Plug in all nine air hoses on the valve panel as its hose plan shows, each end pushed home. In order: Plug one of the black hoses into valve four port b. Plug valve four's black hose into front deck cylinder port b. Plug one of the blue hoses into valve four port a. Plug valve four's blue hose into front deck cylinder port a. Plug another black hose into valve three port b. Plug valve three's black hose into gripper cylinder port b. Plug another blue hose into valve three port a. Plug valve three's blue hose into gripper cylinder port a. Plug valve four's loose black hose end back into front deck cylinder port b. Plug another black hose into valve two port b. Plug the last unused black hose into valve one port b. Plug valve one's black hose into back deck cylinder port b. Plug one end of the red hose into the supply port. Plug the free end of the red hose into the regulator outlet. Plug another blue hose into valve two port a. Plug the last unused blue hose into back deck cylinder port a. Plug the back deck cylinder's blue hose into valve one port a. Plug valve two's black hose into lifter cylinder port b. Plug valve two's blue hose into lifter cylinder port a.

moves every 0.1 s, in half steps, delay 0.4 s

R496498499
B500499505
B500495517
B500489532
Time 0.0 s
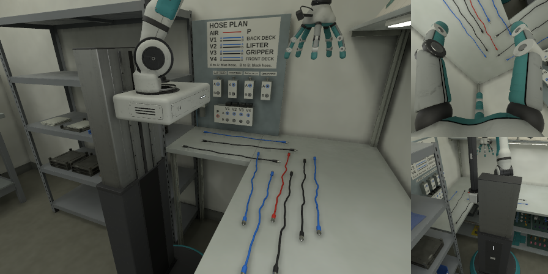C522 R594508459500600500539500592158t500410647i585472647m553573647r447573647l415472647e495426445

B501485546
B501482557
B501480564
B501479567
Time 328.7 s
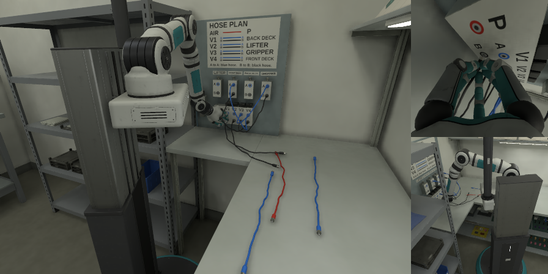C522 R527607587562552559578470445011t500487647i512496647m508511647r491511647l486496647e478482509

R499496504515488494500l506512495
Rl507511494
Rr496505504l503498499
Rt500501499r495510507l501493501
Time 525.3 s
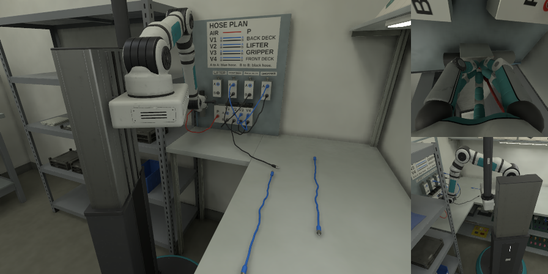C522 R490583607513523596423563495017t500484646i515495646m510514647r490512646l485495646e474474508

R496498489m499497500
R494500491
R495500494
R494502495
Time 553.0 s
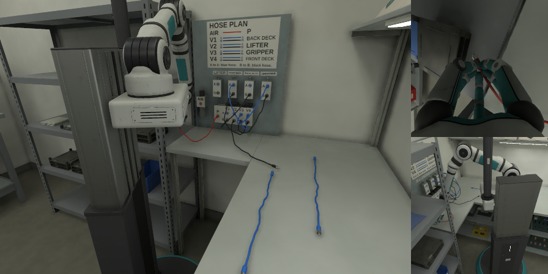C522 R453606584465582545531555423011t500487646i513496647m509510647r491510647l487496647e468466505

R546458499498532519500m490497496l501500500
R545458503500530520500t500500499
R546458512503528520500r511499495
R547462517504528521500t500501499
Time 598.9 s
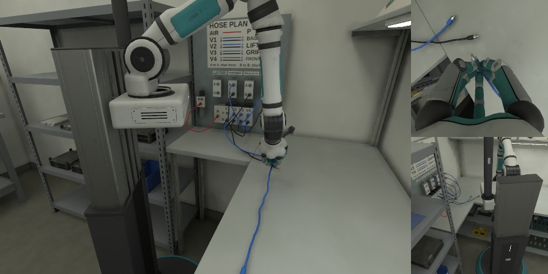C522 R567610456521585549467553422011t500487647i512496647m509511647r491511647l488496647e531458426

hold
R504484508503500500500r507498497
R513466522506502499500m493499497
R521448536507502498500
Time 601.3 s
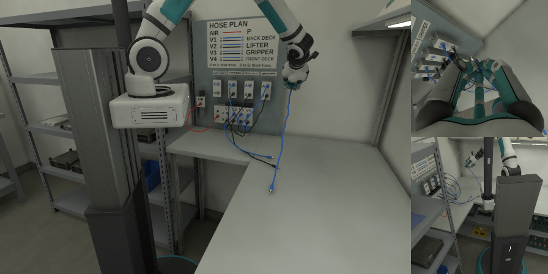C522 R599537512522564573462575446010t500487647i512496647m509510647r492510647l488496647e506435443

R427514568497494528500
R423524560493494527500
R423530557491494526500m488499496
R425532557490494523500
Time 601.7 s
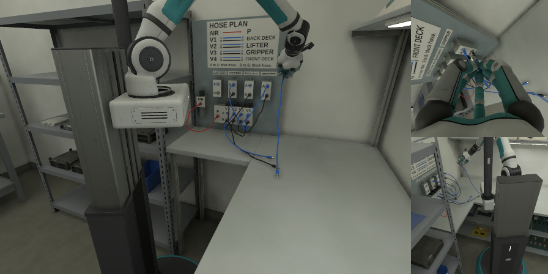C522 R591530531509566575450568446010t500487647i512496647m509510647r492511647l488496647e505436449

R429532559492494521500
R435534561491492518500
R445538561492492514500
R463540563495490506500m488499495
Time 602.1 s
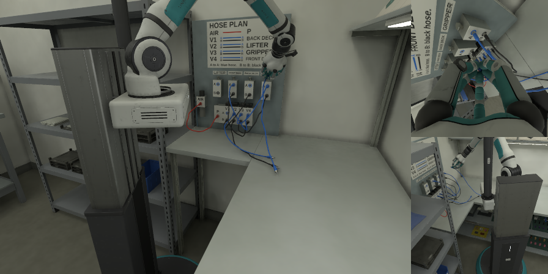C522 R574536545492571570440553440010t500487647i512496647m509510647r492511647l488496647e504438457

R480538560500490500500
R494528548504492498500
R499518534504496498500m487499495
R500508520501498498500
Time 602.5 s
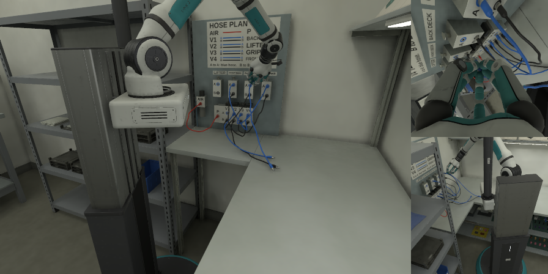C522 R561545559480574564438541433010t500487647i512496647m508510647r492511647l488496647e506445467

R500500513
hold
R500498500
Rr509496496
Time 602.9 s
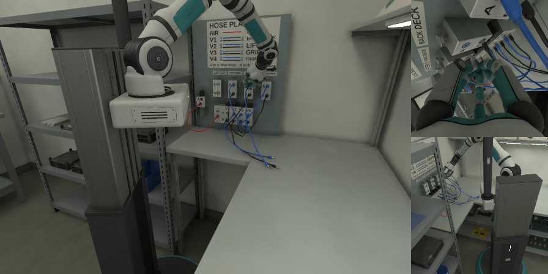C522 R559551568477573564442542431010t500487647i512496647m508510647r492511647l488496647e508450472

hold
hold
R497496498
Rm486499495
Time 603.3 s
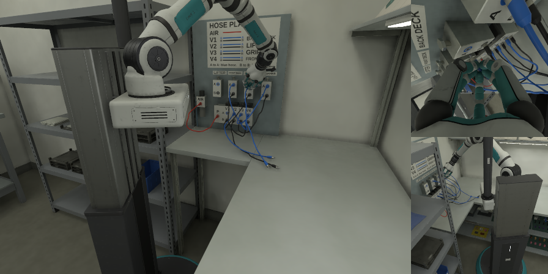C522 R560552571477573564442542430010t500487647i512496647m508510647r492511647l488496647e509452473

R497496498
R495496496
Rr510496495
hold
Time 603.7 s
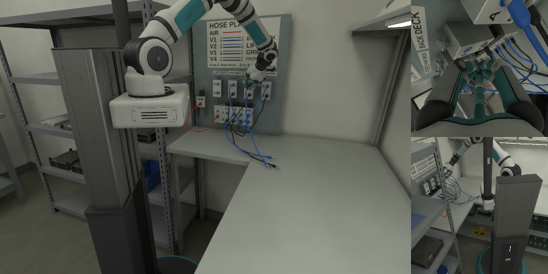C522 R560552571477573564442542430010t500487647i512496647m508510647r492511647l488496647e509452473

R498496499
hold
hold
hold
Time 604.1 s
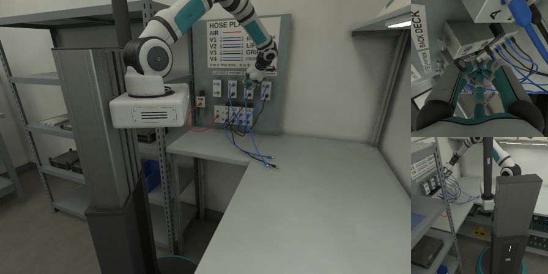C522 R560551571477573564442542430010t500487647i512496647m508510647r492511647l488496647e509451473

hold
R500496503493508502500m486500494
R506494509486514505500
R504494508489510502500
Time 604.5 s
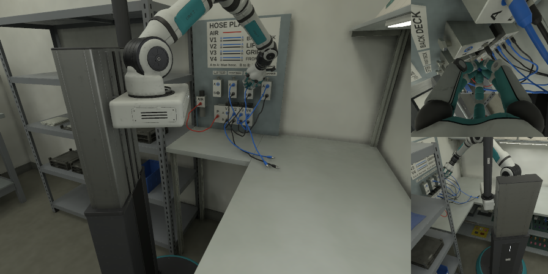C522 R560551571477573564442542430010t500487647i512496647m508510647r492511647l488496647e509451473

R502498504r510495495
R500498503500500500500
R499498502
R499496502
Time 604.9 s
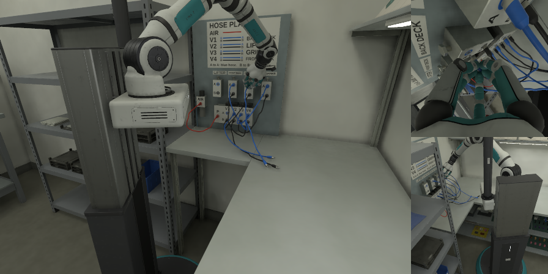C522 R561551572479577561437537432010t500487647i512496647m508510647r492511647l488496647e508452474

Rr511495494
R496498499511506496500
R495498496523512490500
R496496495527514487500m486499494
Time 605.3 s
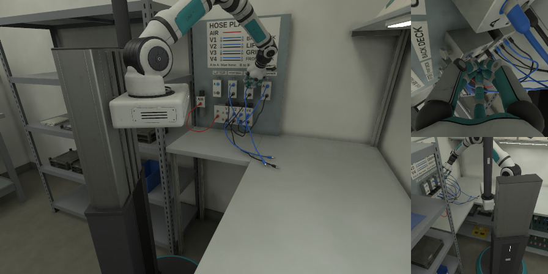C522 R561551573479577560437536432010t500487647i512496647m508510647r492511647l488496647e508452475

R496496495527514487500
R496498495525514486500m486498494r511493494
R496500495525514486500
R495498496527512487500
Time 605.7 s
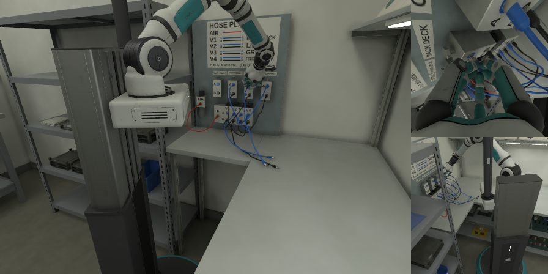C522 R561551573488569571435549442011t500487647i512496647m508511647r492512647l488496647e506449472

R496498499527512487500m486497494r511492493
R496498499528514486500
R497500500528514486500m487496494
R499500502528514486500r511491492
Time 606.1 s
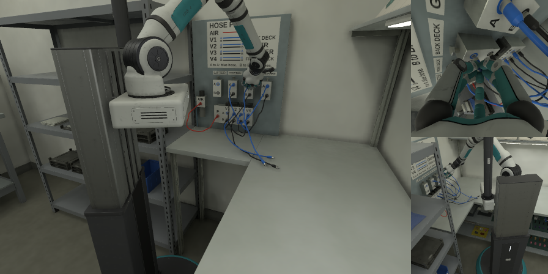C522 R561551572500557582435562457011t500487647i512496647m507512647r492512647l488496647e505446470

R498498503527514487500
R499494504518508493500r512491492
hold
R502494504504502498500m489497495
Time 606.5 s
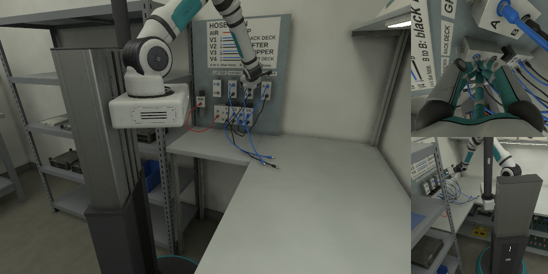C522 R561551572515537592439576479010t500487647i512496647m507511646r492512647l488496647e505447472

Rr513492492
hold
R501494506m489498496
R504494508m490498496
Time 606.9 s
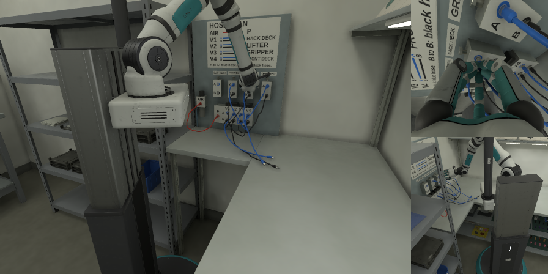C522 R561551572520530593440579487009t500487647i512496647m506510646r491511647l488496647e505449473

R506492512r514492492
R509490514
R508490516
R508490516m491498497
Rm491499497r515492492
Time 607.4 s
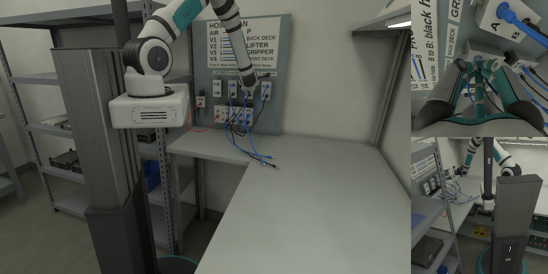C522 R561551572520530593440579487009t500487647i512496647m506510646r491510647l488496647e506449473

hold
hold
hold
Rm491498497
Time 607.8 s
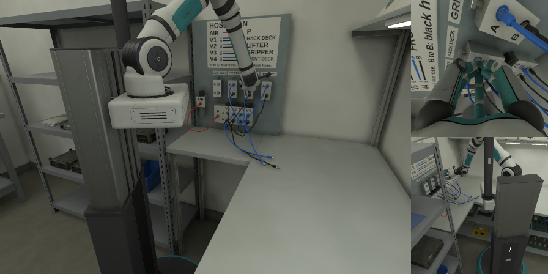C522 R562551572520531593440579487009t500487647i512496647m506510646r491510647l488496647e506449473

hold
R505492514
R505492516
R508492519r515491491
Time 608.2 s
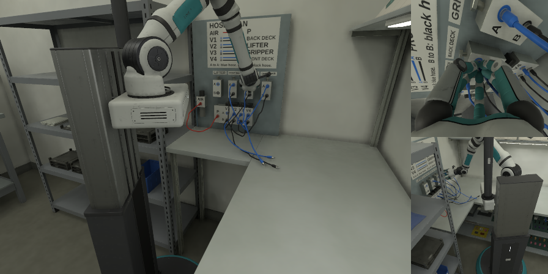C522 R562551573520530593440579487010t500487647i512496647m507511646r492511647l488496647e506449473

R509492522
R509492522
R509492522504500498500m491498497
hold
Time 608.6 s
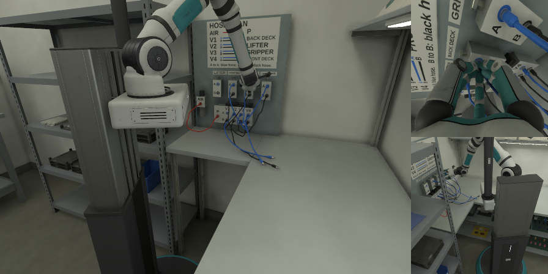C522 R562551573520531593440579487010t500487647i512496647m507511646r492511647l488496647e506449474

Rr515491490
hold
Rm492498497
hold
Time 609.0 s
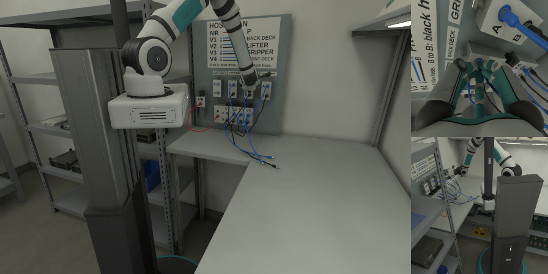C522 R562551573520531593440579486010t500487647i512496647m507511646r492511647l488496647e506450474

R506492515
R502494507r515491491
R500496500
R496496495m491498498r515491491
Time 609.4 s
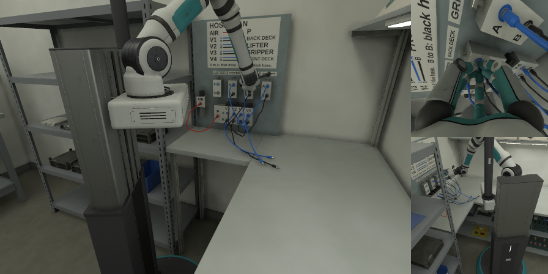C522 R562551573520531593440579486010t500487647i512496647m507511646r492511647l488496647e506450474

R496496492
R496496492
Ri500501500
Rm492500498
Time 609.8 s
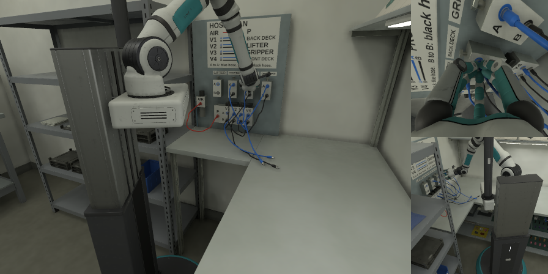C522 R561551573520530593441579487009t500487647i512496647m508510646r493510646l488496647e506449473

hold
Rr515493490
Rm492500497
Rm492501497
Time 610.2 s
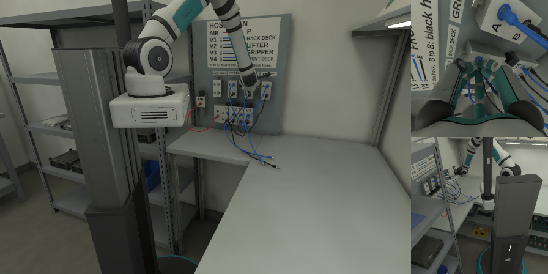C522 R561551572520529593441580488008t500487647i512495647m507509647r492509647l488496647e506449473

Rt500497500i502499500m494503498r513496491l497499500
R500494500t500494500i506498499m497507498r510500491l494498500
R503492500t500491500i509497500m499511498r507504492l491497500
R501492498t500489500i511497500m502515498r504507493l489497500
R501492498t500489500i512497500m505517498r496512497l489497500
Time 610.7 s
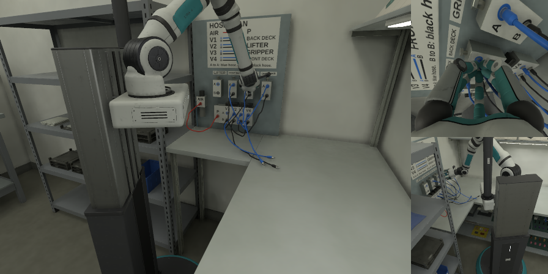C522 R561551572520529594441580488009t500487647i513496647m508510646r493510647l487496647e506449473

R500492497t500491500i509497500m507516499r490513504l491497500
R500492497m508512500r487509507
R500492497m506501502r487506508
R501492498m503495503r492502504
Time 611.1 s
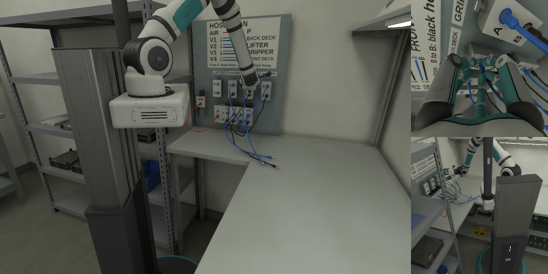C522 R562549572520529593441580488027t500475647i523493647m510522644r497516639l477493646e506448473

R502492497m501493503r497500502
hold
hold
hold
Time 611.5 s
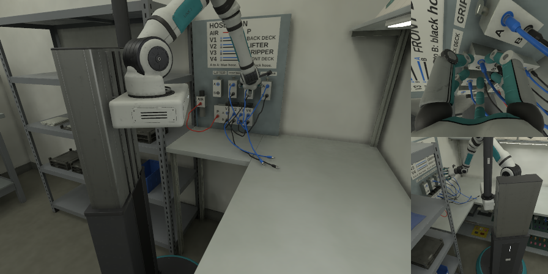C522 R563548572520529594441580488048t500470647i529490647m518530645r482525646l471491646e505448472

hold
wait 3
R499486482500502500500
R500472463500506500500
R508456446498510503500
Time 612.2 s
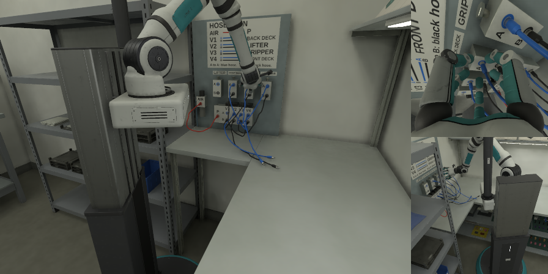C522 R563548572520529593441580488045t500469647i529490647m518525647r482525647l471490646e505448472

R515446436497516508500
R528440436497522510500
R537440437495528514500
R540442443495530516500
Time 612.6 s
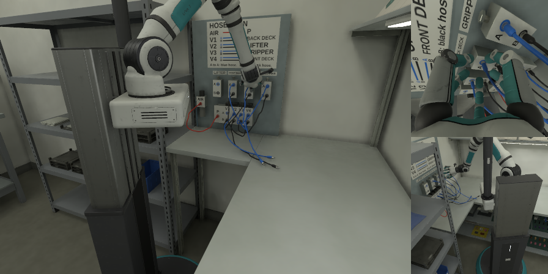C522 R564543565524530592439579490045t500469647i529490647m518525647r482525647l471490646e503442467

R539446447497530518500
R537454450497532518500
R530464453496532519500
R522476457497530520500
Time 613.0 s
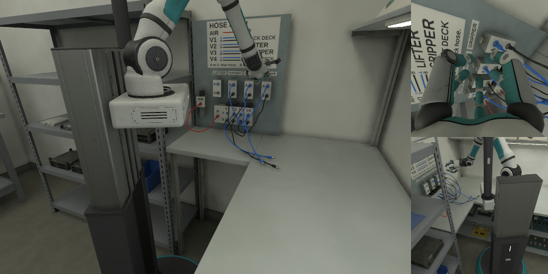C522 R573530552538536585431572501045t500469647i529490647m518525647r482525647l471490646e494432456

R515486459497528520500
R509500462496528522500
R499512464493526522500
R491524468493524522500
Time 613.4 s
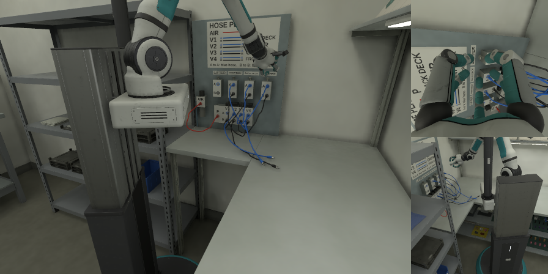C522 R581523541551545573422561517045t500469647i529490647m518525647r482525647l471490646e488427450

R485534469492524524500
R481544471491524526500
R477552473491524526500
R475556474491524526500
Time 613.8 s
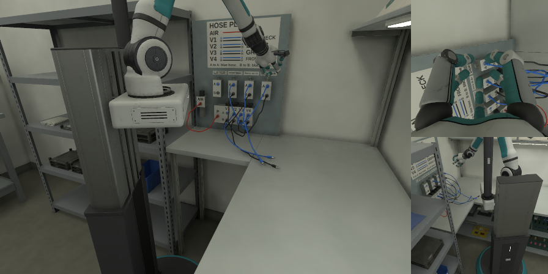C522 R582526533556557560418548530045t500469647i529490647m518525647r482524647l471490646e484425448

R475556474489524524500
R475556474488524523500
R476556475489524522500
R477558473487526520500
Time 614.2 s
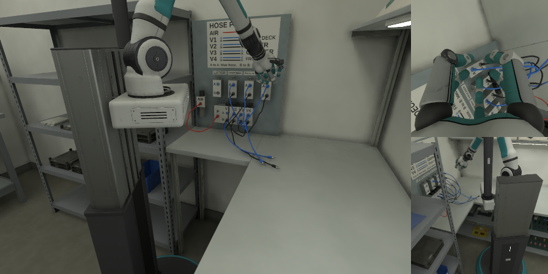C522 R577538527553571546417534543045t500469647i529490647m518525647r482525647l471490646e485426450

R479558474487526520500
R479556474486526519500
R479556474484526518500
R480556473485528516500
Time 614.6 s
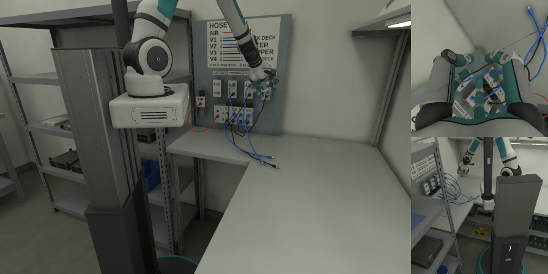C522 R572552521547584529421525556045t500469647i529490647m518525647r482524647l471490646e488428455

R480558473485528516500
R482558474484528515500
R482558474482528514500t500502500i498501500m498498500r502498500l501501500
R482556474482528511500t500502499i498501499m498498499r502498499
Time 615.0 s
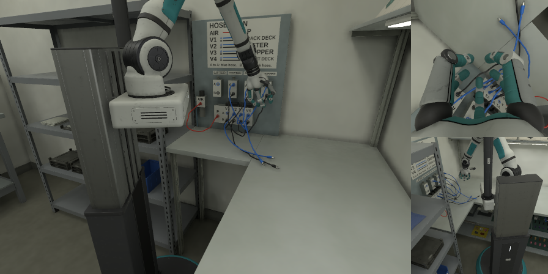C522 R569564516540591512429522567045t500469647i529490647m518525647r482524647l471490646e492432459

R482556474482526511500t500505498i493503497m495494497r505494497l506502498
R482558474482526511500t500502500i498501500m499499500r501499500l502501500
R483556475481528508500t500501500i498501499m498497499r502498499l502501499
R486548479484524505500t500504499i495501498m497495498r503495498l505502498
